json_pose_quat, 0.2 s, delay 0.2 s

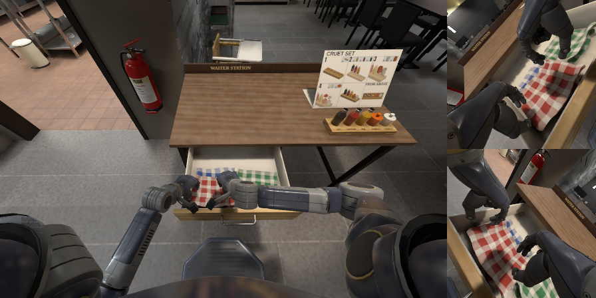R 364 -5 795, 0 0 -100, 91 41 0, 32, tips 15 23 124, 24 71 126, 7 70 125, -10 40 66, -21 40 59. L 360 136 766, 0 0 -100, -92 40 0, 32, tips 15 -23 124, 24 -70 126, 6 -70 126, -10 -40 66, -21 -39 59. Base. Head 0 54. Camera 105 0 1452, 58 0 -81, 0 -100 0
{"right": {"position": [0.364, -0.005, 0.795], "rotation": [0.001, 0.544, 0.839, 0.000], "gripper": 0.032, "thumb": [0.015, 0.023, 0.124], "index": [0.024, 0.071, 0.126], "middle": [0.007, 0.070, 0.125], "ring": [-0.010, 0.040, 0.066], "little": [-0.021, 0.040, 0.059]}, "left": {"position": [0.360, 0.136, 0.766], "rotation": [0.001, -0.547, 0.837, -0.002], "gripper": 0.032, "thumb": [0.015, -0.023, 0.124], "index": [0.024, -0.070, 0.126], "middle": [0.006, -0.070, 0.126], "ring": [-0.010, -0.040, 0.066], "little": [-0.021, -0.039, 0.059]}, "base": [0.000, 0.000, 0.000], "head": [0.000, 0.949]}

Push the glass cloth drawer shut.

{"right": {"position": [0.371, -0.025, 0.840], "rotation": [0.000, 0.544, 0.839, -0.001]}, "left": {"position": [0.355, 0.134, 0.800], "rotation": [0.013, -0.557, 0.830, -0.018], "gripper": 0.033, "index": [0.024, -0.071, 0.125], "middle": [0.006, -0.071, 0.125], "little": [-0.021, -0.039, 0.060]}}
